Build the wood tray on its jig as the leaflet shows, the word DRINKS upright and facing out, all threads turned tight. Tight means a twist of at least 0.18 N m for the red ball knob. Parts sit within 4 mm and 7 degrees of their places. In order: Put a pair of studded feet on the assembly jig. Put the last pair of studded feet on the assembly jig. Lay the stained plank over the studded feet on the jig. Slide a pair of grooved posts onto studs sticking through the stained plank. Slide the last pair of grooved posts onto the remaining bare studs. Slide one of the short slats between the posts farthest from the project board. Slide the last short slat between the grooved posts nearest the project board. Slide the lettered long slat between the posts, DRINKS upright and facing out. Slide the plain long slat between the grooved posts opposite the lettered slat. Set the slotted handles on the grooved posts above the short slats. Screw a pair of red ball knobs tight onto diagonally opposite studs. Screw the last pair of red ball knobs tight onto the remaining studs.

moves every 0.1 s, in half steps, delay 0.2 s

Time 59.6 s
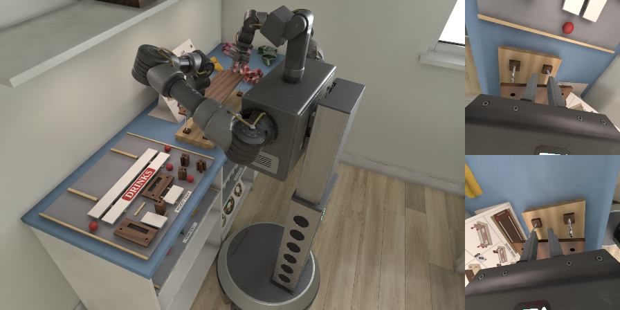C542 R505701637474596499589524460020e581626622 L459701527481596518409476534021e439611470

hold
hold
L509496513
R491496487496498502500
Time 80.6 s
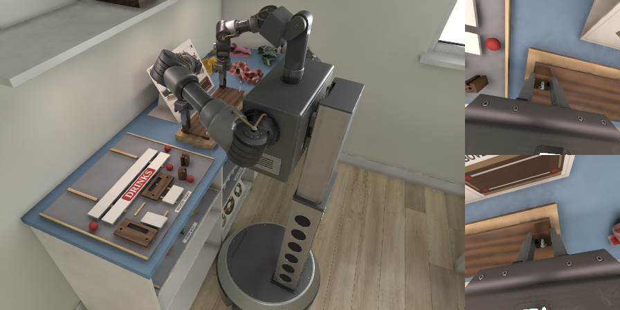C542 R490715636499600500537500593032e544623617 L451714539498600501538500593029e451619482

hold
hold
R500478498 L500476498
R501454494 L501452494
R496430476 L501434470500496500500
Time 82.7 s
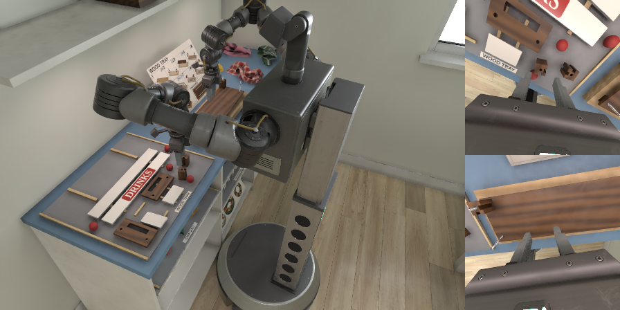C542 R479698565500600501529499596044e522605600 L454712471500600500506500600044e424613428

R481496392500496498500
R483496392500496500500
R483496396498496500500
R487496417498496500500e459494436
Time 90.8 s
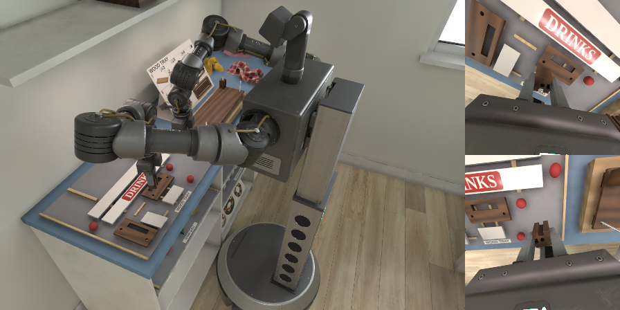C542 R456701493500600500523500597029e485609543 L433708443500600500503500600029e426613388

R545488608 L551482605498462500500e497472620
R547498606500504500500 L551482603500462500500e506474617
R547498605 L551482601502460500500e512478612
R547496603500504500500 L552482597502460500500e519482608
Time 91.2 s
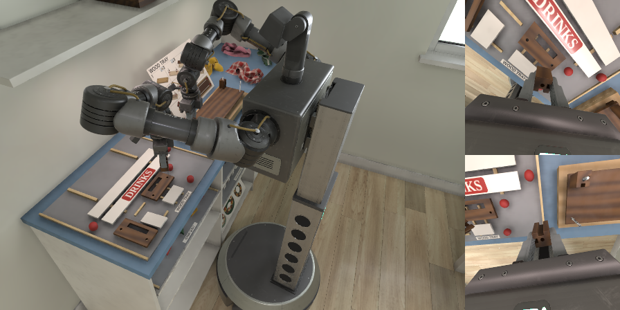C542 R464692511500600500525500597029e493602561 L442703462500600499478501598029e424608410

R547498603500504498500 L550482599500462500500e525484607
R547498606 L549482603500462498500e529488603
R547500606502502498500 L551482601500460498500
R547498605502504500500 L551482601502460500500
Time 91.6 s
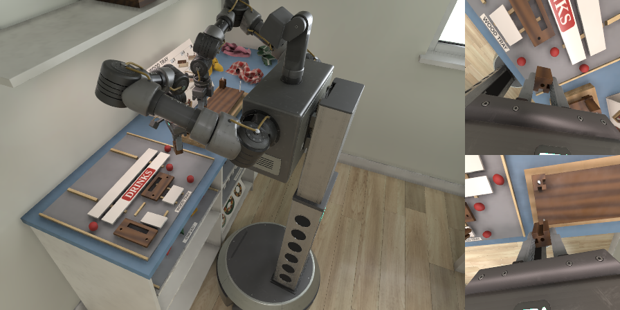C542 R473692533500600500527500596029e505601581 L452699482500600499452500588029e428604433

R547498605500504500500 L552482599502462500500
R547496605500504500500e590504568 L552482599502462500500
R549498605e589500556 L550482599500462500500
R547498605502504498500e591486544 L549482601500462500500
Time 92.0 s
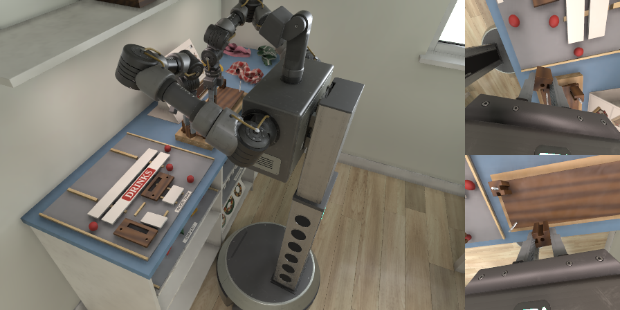C542 R483692555500600500529500596029e522602598 L463696504500600500429501570029e436603454

R547498605e591490540 L546484594502462500500
R545496602500504500500e589504538 L534502567502468500500
R545496602500504500500e587514536 L521518540502476500500
R545498604502504500500e582516529 L507518517500486500500
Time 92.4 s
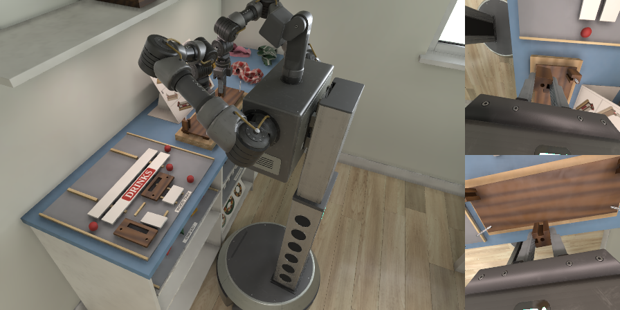C542 R492692575500600500531500595029e541601609 L472692522501600499414501551029e448603472

R545498604502504500500
R547498605
R547498603502504498500
R547498605502504498500
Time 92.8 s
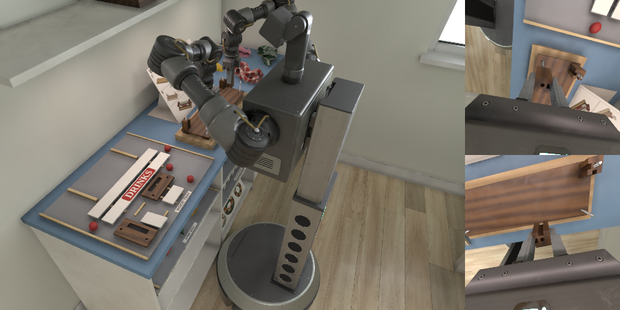C542 R502691599500600499534501594029e559604615 L475695530500600499407501537029e451606477

R543500600502504500500
R534512573e532512505
R520524544502502500500
R506518519 L500500498
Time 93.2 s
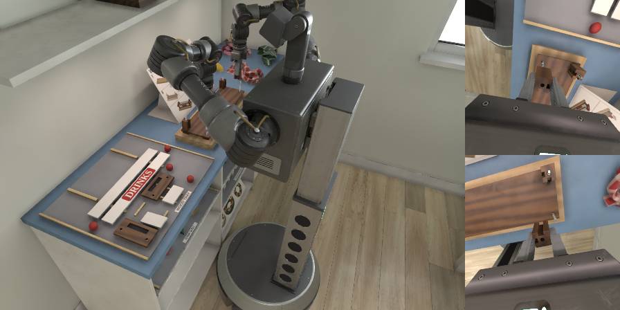C542 R512691620500600499536501593029e571609619 L475695530500600500407501538029e451606477

hold
hold
hold
hold
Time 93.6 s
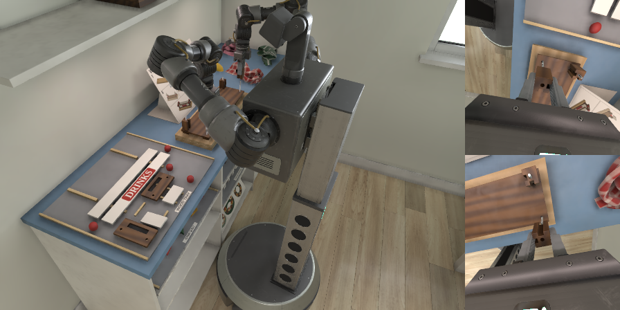C542 R515695626500600500537500593029e573611619 L475695530500600500407501538029e451606477

hold
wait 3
R502510498 L500510498
R502520498 L500520498502500502500
R500524498 L500522498
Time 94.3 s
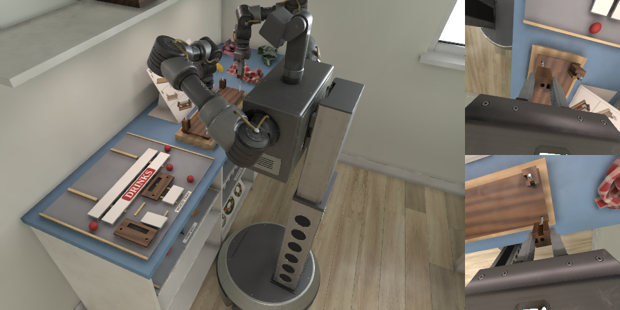C542 R514694626500600500537500593029e573611619 L475695530500600500407501538029e451606477

R500520500 L498518500
R500516498 L498516500
R500512498 L500514498
R500508500
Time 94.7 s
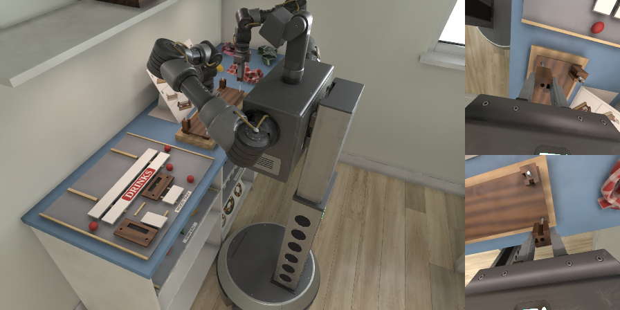C542 R515699626500600500537500593029e573613620 L475699530499600500407499538029e450609477

hold
L500500500
hold
hold
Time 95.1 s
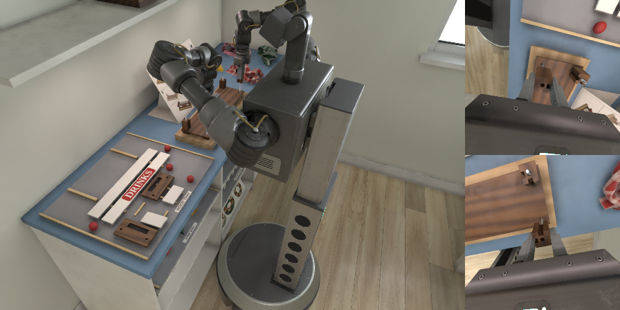C542 R515701626500600500537500593029e572614620 L475701530500600500407499538029e450610478

R500514498 L500516500
R500532498 L500532500
R500544500 L500544500
R500548500 L500548500e497528508
R500544500 L500544500e499524508
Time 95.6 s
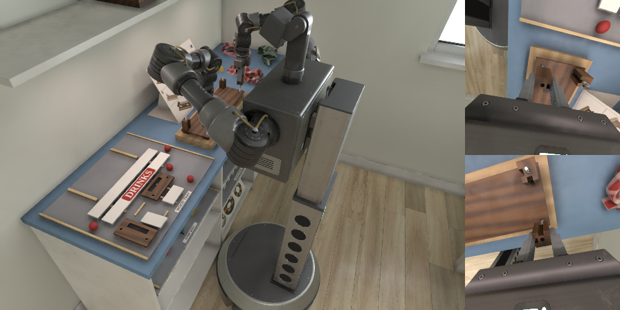C542 R515705626500600500537500593029e572615620 L475705529500600500407499538029e450612478

R500536498e499528506 L500536500
R500526500e503528506 L500526498
R500518500e504520504 L500518498
R500508500e498502500 L500508500
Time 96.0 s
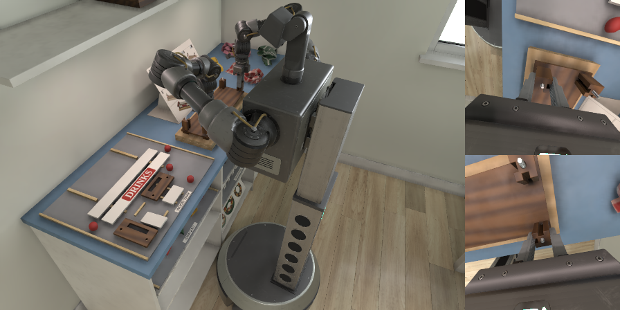C542 R515714626500600500537500593029e570620621 L475714530499600500407499538029e450618480

R500504498500500500515 L500504500500500500515
hold
R500498500
hold
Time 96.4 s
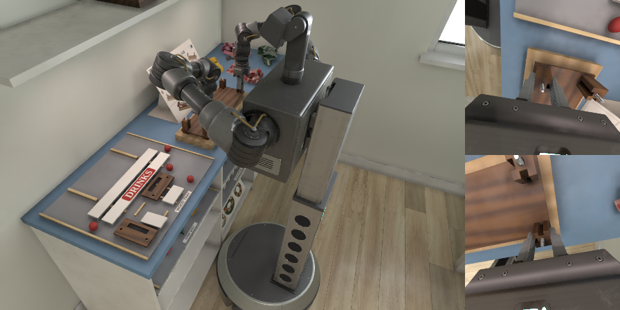C542 R515716626500600500537500593029e570622622 L475715530500600500407500538029e449620481

hold
hold
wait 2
R500482500 L498484498
R500460500 L500466498
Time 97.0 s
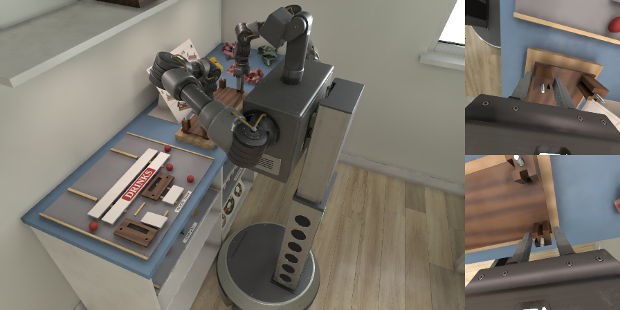C542 R515715626500600500537500593044e570622622 L475716530500600500407500538044e449620481

R500434498 L500446500
R500420496 L502438498
R500428498 L500444498
R500448500 L500460500
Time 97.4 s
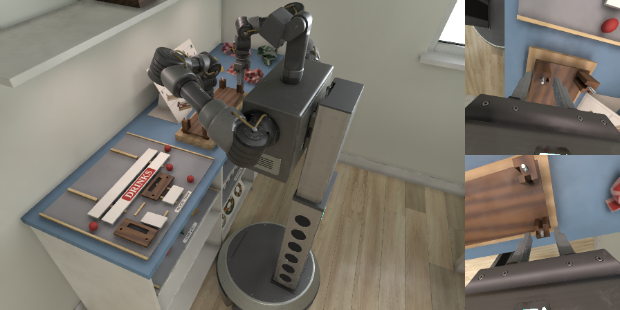C542 R515708626500600500537500593044e572619621 L475710530500600500407500538044e449616479

R500474500 L500478500
hold
L500500500
hold
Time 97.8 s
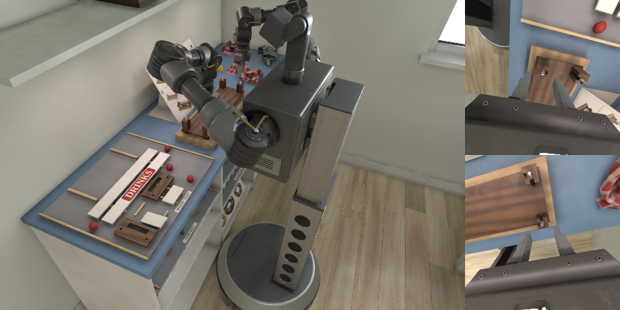C542 R515697626500600500537500593044e573615620 L475700529500600500407499538044e450610477

hold
B500500505
B500500518
R498500500 B500500533
R494498497 B500500538
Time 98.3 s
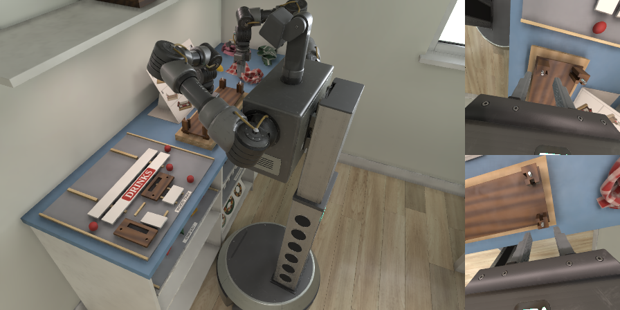C542 R514697626500600500537500593044e573615620 L475700529500600500407499537044e450610477

L494500495 B500500528
hold
R508502503 L506498503
hold
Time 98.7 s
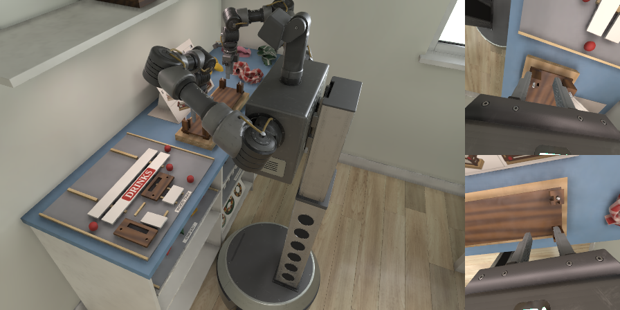C542 R499697621500600500529500596044e557615621 L469701521500600500404500529044e449610467

hold
R496498498
hold
hold
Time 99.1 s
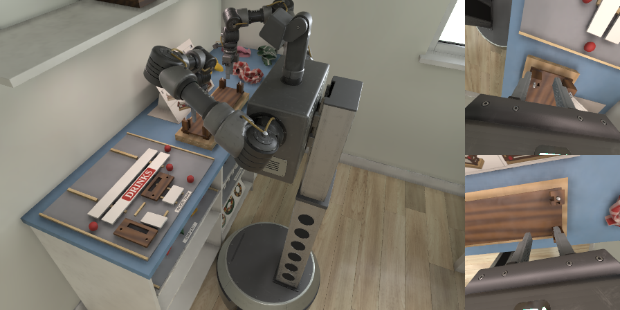C542 R499697621500600500528500596044e558615621 L470700521499600500404499528044e449610467

hold
L499482492500506500540
L494470479500512500540
L488480459500522500540
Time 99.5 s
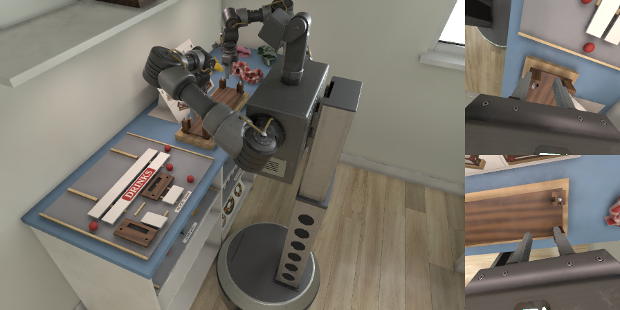C542 R499697621500600500528500596044e558615621 L469700521500600500404499528044e449610467

L487502445500532500540
L483512436500538500537
L482514436500538500500
L482516436498538500500
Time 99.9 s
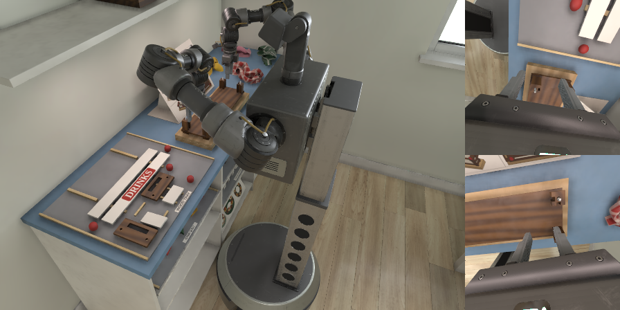C542 R499697621500600500528500596044e558615621 L467697514499600500409499543075e446606460

L483516436498538500500
L483514436500538500500e476496450
L482514436500538500500e478494448
L482514434498538500500
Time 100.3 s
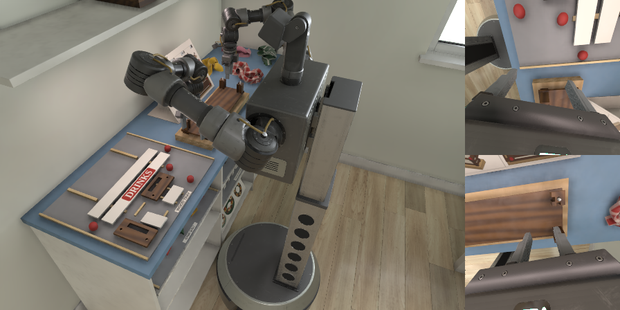C542 R499697621500600500528500596044e558615621 L464700500499600500425500566098e439607450

L482514436498538500500
L483514438500538500500
L483516436500538500500
L483516436500538500500
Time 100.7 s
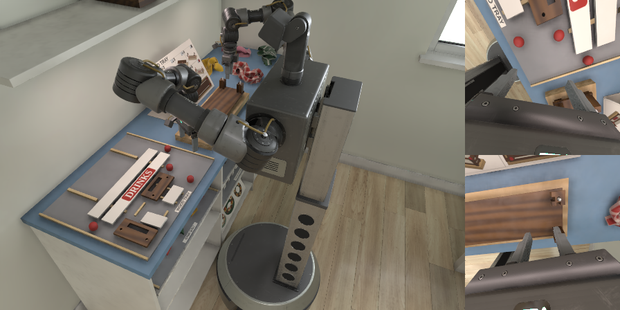C542 R499697621500600500528500596044e558615621 L460703487499600500446500584098e435607439

L482514436500538500500
L482514436498538500500
L482514436498538500500e489506443
L483514436500538500500e491506439
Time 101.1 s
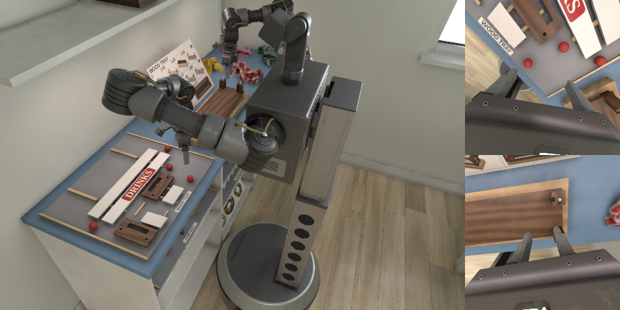C542 R499697621500600500528500596044e558615621 L457706476500600501468499595098e431609426

L483514436500538500500
L483516436500538500500
L482516436500538502500
L483516438498536502500
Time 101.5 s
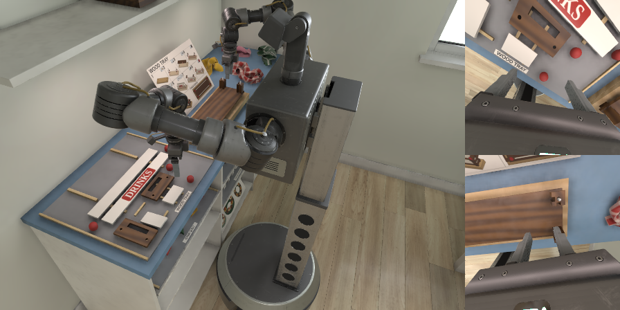C542 R499697621500600500528500596044e558615621 L453710461500600500499500600098e428611413

L485518444498536500500
L489524461500532500500
L494528479500526500500
L499520492
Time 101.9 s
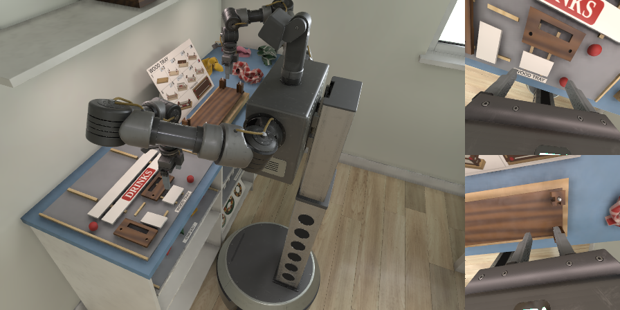C542 R499697621500600500528500596044e558615621 L450713448500600500526500597098e428615400

L500508500500504500500
L500500500
hold
hold
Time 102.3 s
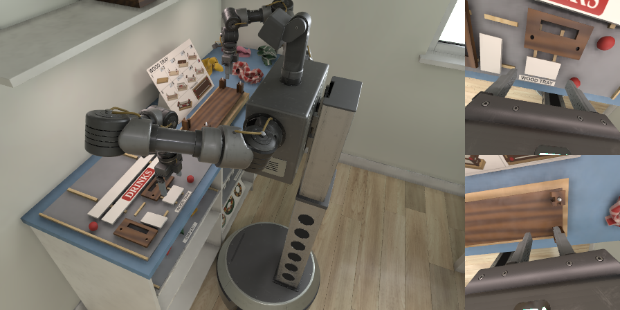C542 R499697621500600500528500596044e558615621 L449717445500600500537500593098e427619397

hold
hold
hold
L500520500e499510514
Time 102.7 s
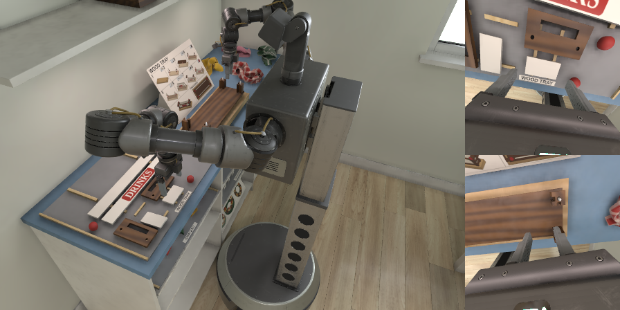C542 R499697621500600500528500596044e558615621 L449717445500600500537500593098e427619396

L500542500e494528518
L500558500500498500500e491544515
L498560500e491552509
L500548498e494546503
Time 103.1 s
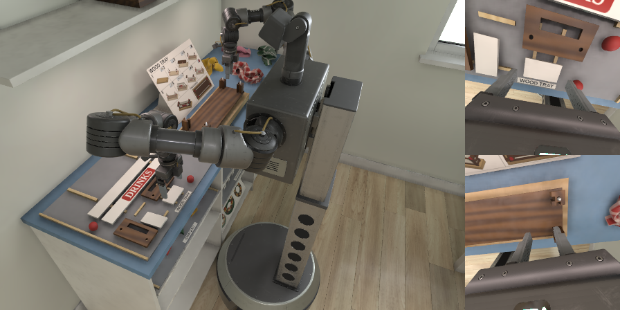C542 R499697621500600500528500596044e558615621 L449723445500600500537500593098e426621398

L500534498e497532506
L500516500e499516506
L500506500
hold
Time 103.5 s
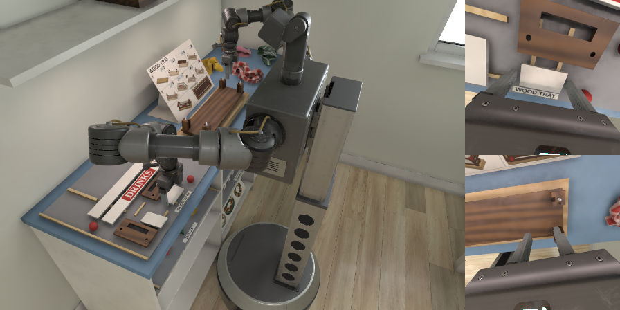C542 R499697621500600500528500596044e558615621 L449732445500600500536500593098e425630399

L500500498500500500460
L500498500500500500460
L500498500500500500460
L502500500500500500490
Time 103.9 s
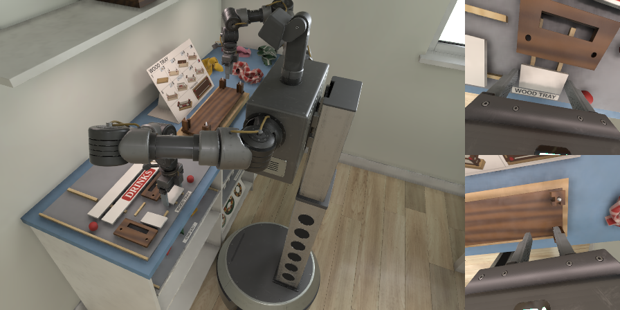C542 R499697621500600500528500596044e558615621 L449732445500600500536500593087e425631399

L502500500500500500490
L500500500500500500490
hold
hold
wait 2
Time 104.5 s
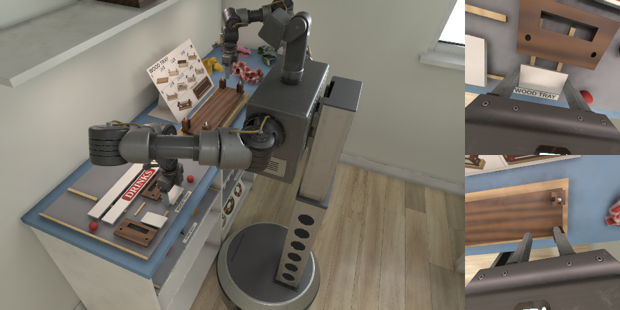C542 R499697621500600500528500596044e558615621 L449732445500600500536500593085e425631399

hold
R495480490496498500482 L502476502500502500500
R486462473492496501500e493474491 L503454512502506502500
R471466439482492502500e479470488 L505444537507514507500
R458482408472490502500e465480489 L507448561511524509500
R447490393466486501500e455492490 L507456577513530511500
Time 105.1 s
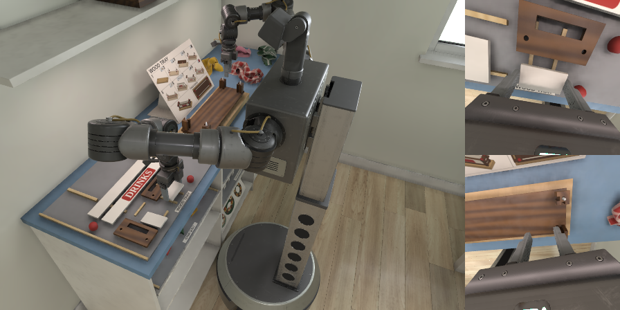C542 R497692617499600496526504596037e557612620 L449726447498600501539499592085e425627400

R444492389464486503500e453502492 L509462583515532511500
R444494389464486503500e453508492 L511466585517532512500
R446490385464486503500e450518494 L511464585517534512500
R448488385464486503500 L511464581517534514500
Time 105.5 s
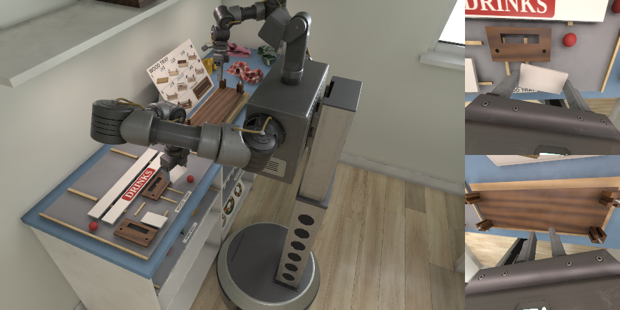C542 R488690598500597476518524595026e548610618 L450718461492599510556496583085e426620409

R446488387463486505500 L511462583517532514500
R446490387463486505500 L513464583517532512500
R446490387464486503500 L513464583517532512500
R447488389464488503500 L511464583517532512500e509490533
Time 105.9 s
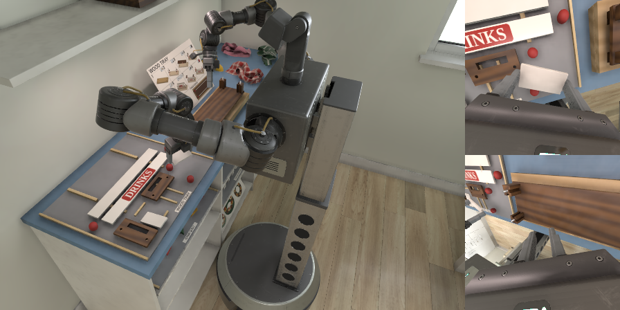C542 R477688575502588453508547588026e538613616 L452711478488596524574493567085e427616419

R445486389464486503500 L513464583517534514500e507490531
R447486389463486505500 L513464583517534514500e508494529
R449488395464488503500 L513464581517532512500
R459490414470490503500 L513462583517532512500
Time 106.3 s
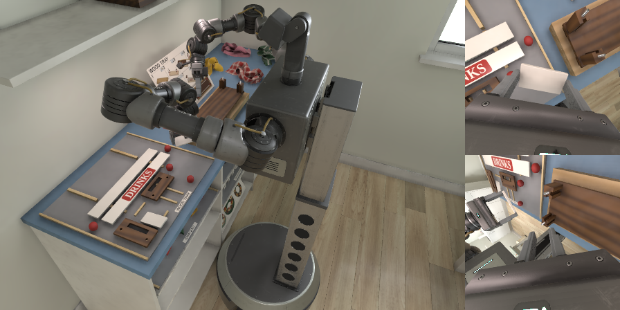C542 R466685552507574433499567574026e525620612 L455703496487591538589493546085e429614426

R469492437478494502500 L513464579515532511500
R485494465 L514468569515528511500
R495498488 L511474553511522509500
R500498500498500502500 L506484529508512505500
